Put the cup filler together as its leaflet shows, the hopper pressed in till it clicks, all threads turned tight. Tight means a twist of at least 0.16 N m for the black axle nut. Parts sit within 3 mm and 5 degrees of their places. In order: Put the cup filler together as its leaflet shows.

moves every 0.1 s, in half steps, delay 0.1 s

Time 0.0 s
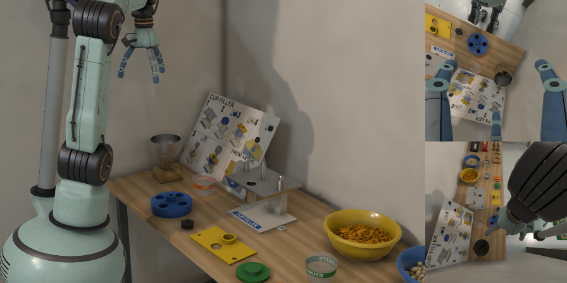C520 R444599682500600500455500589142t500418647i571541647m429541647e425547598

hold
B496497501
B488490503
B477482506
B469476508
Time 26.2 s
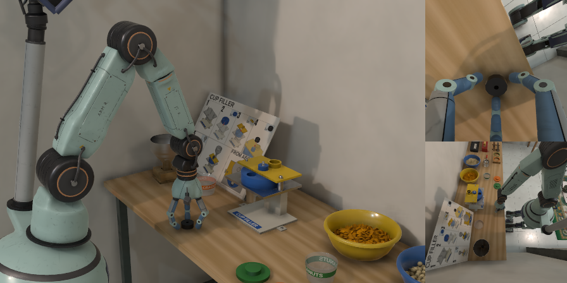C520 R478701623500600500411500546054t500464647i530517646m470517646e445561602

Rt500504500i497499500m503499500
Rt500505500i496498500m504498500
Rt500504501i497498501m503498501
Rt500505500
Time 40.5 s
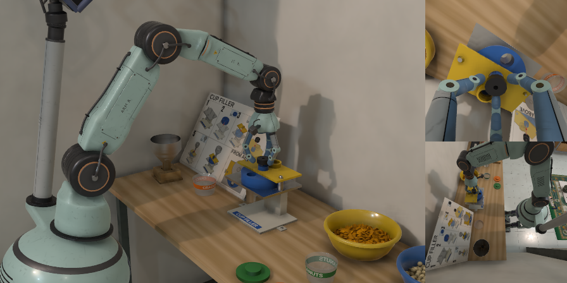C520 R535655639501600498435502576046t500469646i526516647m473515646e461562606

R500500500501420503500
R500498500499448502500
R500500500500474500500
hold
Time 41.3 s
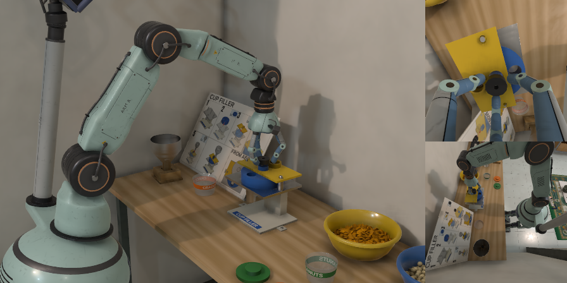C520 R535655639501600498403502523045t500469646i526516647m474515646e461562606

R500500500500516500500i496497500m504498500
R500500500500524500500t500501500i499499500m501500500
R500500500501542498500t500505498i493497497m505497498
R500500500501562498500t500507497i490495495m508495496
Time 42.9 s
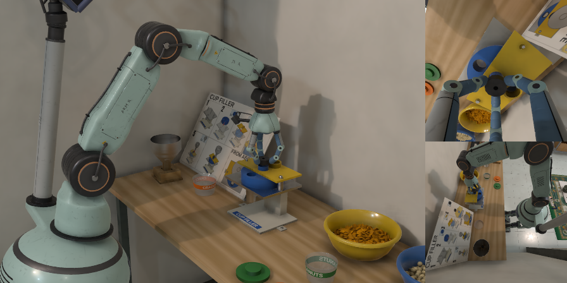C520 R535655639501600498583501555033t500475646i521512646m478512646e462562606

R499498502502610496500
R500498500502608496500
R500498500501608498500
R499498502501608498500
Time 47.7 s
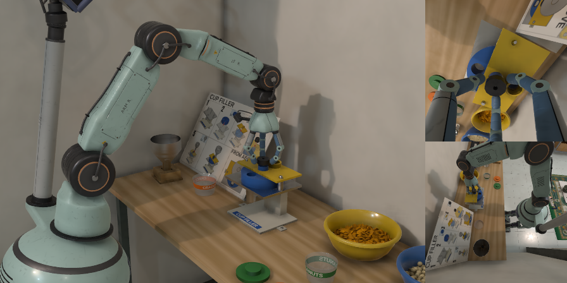C520 R535655639501600498583501556045t500469647i526515647m474515647e461562606

R500500500499392502500
R500500500498392504500
R500500500498392504500
R500500500499394502500
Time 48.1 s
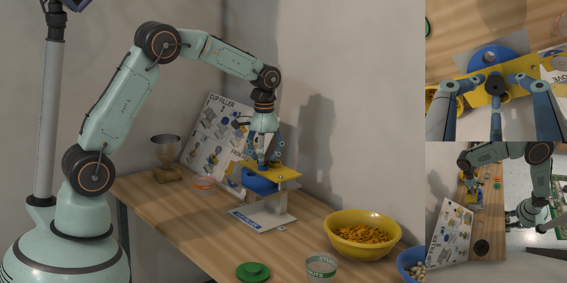C520 R535655639501600498516502599045t500469647i526515647m474515647e461562606

R500500500499392502500
R500500500499392502500
R500500500498392504500
R500500500498392504500
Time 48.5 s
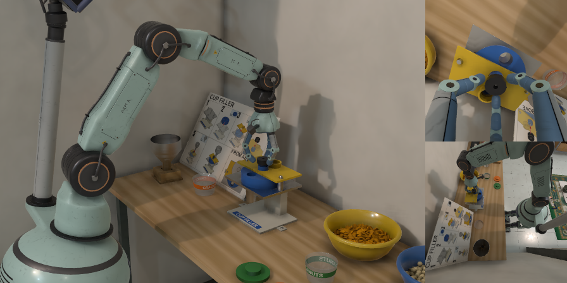C520 R535655639501600498432502574045t500469647i526515647m474515647e461562606

R500500500499406502500
R500500500501432503500
R500500500499462502500
R500500500500484500500
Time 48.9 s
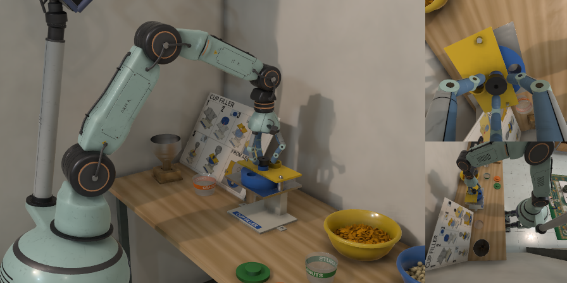C520 R535655639501600498403501525045t500469647i526515647m474515647e461562606

hold
hold
hold
hold
hold
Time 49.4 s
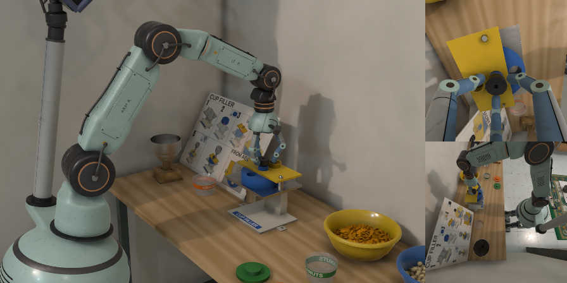C520 R535655639501600498402501518045t500469647i526515647m474515647e461562606

R500502500
hold
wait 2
R500500500500504500500t500505500i495498500m504498500
R500500500500508500500
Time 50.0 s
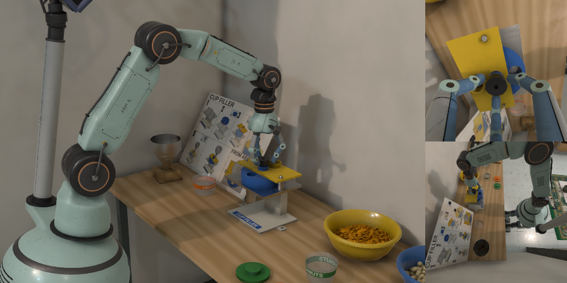C520 R535655639501600498402501519044t500470647i526515647m474515647e461562606

R500500500500516500500t500505500i495497500m504498500
R500500500500524500500t500502499i497498499m503499499
R500500500501542498500t500507497i491495496m508495497
R500500500501562498500t500509496i488494494m510494495
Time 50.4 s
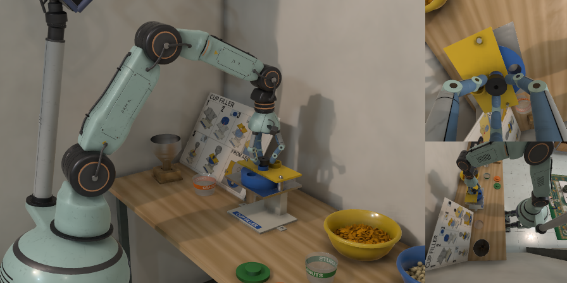C520 R535655639501600498408502538036t500474646i523512647m478513646e461562606

R500500500501584498500i487494495m510494496
R500500500499600497500t500510496i486494494m511493495
R500498500499608497500t500511496i485493493m512493494
R500498500501608498500t500512495i483492492m514492493
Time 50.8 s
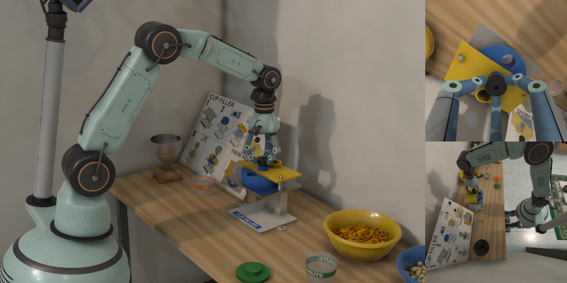C520 R535655639501600497454503589034t500475646i522512646m479512645e462562606

R500500500502610496500t500514494i482491491m516491492
R499498502502610496500t500515494i481491491m517490492
R499498502501608498500
R499498502501608498500m517491491
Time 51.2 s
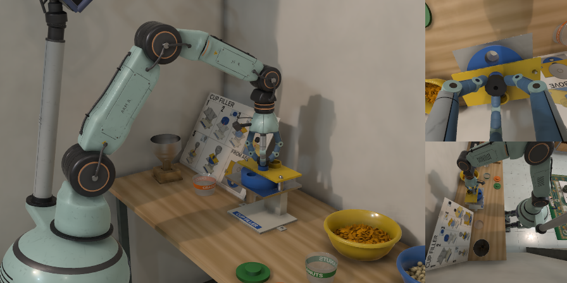C520 R535655639501600498524502597033t500475646i521512646m479512645e461562606

R499498502499608497500
R499498502500610496500
R499498502502610496500
R499498502502608496500
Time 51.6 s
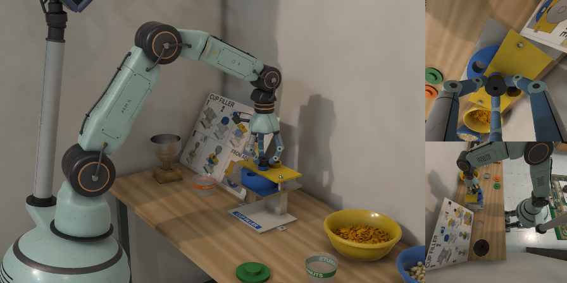C520 R535655639501600498587500549033t500475646i520512646m478512646e462562606

R500498500501608498500t500514494m519491490
R499498502501608498500
R499498502500610496500
R499498502500610496500
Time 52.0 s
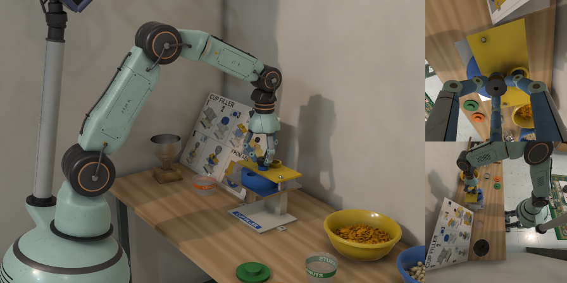C520 R535655639501600498592498461033t500476645i520513646m478512646e461562606

R499498502502610496500
R500498500501608498500
R500498500499608497500
R500498500499610497500
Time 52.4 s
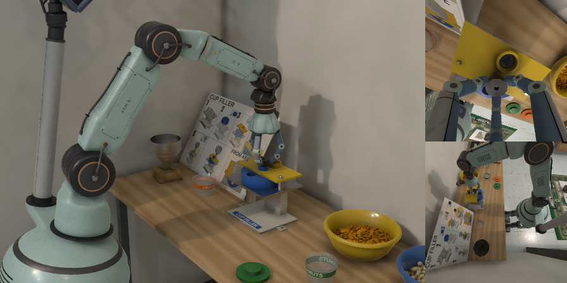C520 R535655639501600498543498410033t500476645i521513646m479513646e462562606

R500498500502608496500
R500500500502608496500
R499498502499608497500
R499498502499604497500
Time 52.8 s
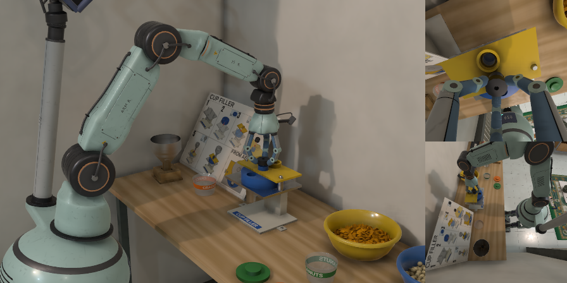C520 R535655639501600498455499411033t500476645i521513646m479513645e462562606

R500498500501582498500
R500498500501554498500t500512495i481489490m518489491
R500498500500526500500t500510496i483491492m515491493
R499498502500508500500t500507498i486493494m512493495
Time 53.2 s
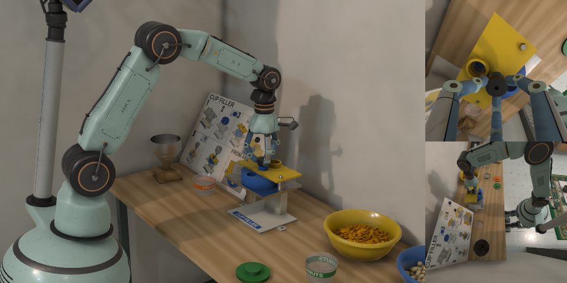C520 R535655639501600498422500438033t500476645i522513646m479513645e461562606

Rt500508497
Rt500509497i485492493m513492494
Rt500507497i488494494m510494495
R500500500500496500500t500502499i496498498m504498498
R500500500500490500500t500499500i501500500m499501500
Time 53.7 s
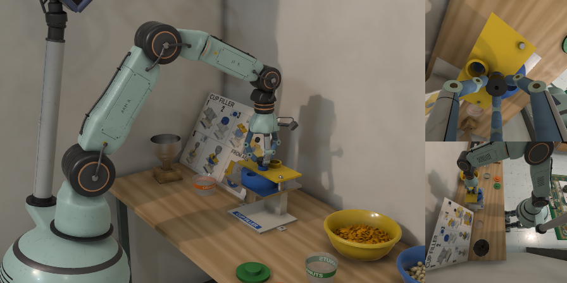C520 R535655639501600498421500439034t500476646i522513646m479513645e461562606

R500498500499482502500t500497500i503501500m497502500
R500500500499474502500t500496500i503501500m497502500
R500500500499454502500i502501500
R500500500499434502500i502501500
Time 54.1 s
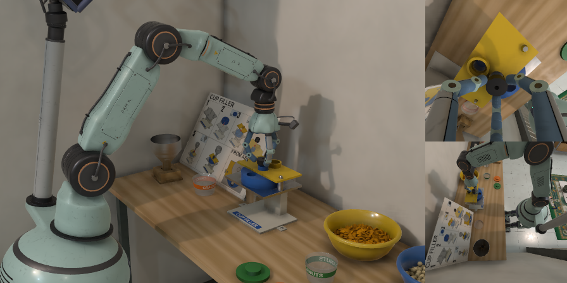C520 R535655639501600498429499429040t500473646i525514646m477515645e462562606

R500500500499414502500t500499500m499500500
R500500500499400502500t500499501m498500501
R500500500499394502500t500498501
R500500500501394503500
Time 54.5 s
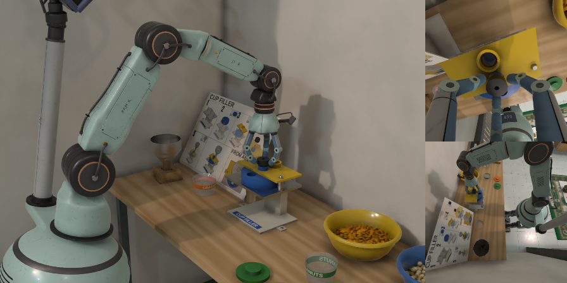C520 R535655639501600498493498400044t500470646i526515646m475515646e461562606

R500500500500394504500
R500500500499394502500
R500500500499394502500
R498500499499394502500
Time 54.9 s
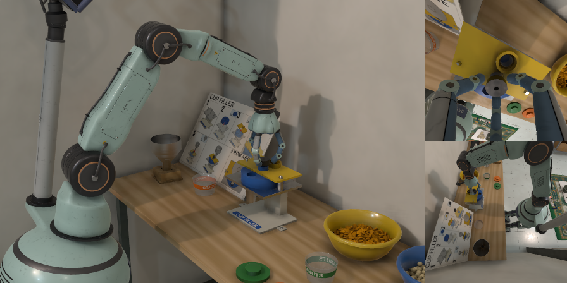C520 R535655639501600498559498419045t500469647i526515646m474515646e461562606

R500500500498392504500
R500500500498394504500m499500500
R500500500500394504500
R500500500501394503500
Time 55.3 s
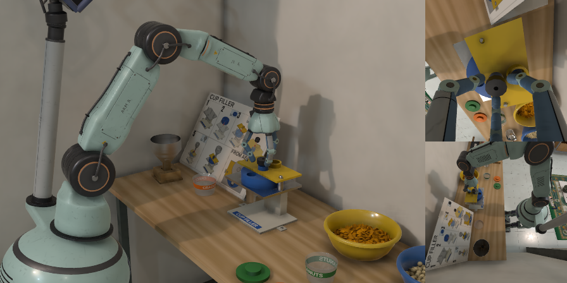C520 R535655639501600498600499496045t500469647i526515646m474515646e462562606

R500500500499394502500
R500500500499392502500
R500500500498392504500
R500500500498392504500
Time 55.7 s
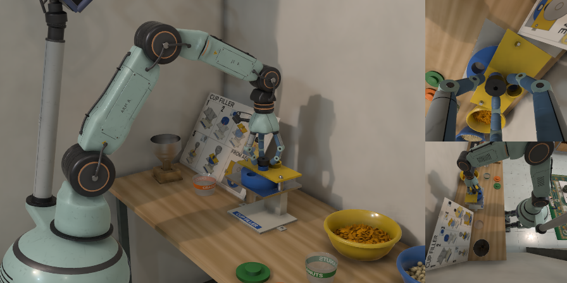C520 R535655639501600498579500562046t500469647i526515646m473515646e461562606

R500500500499394502500
R500500500499394502500
R500500500498394504500
R500500500498392504500
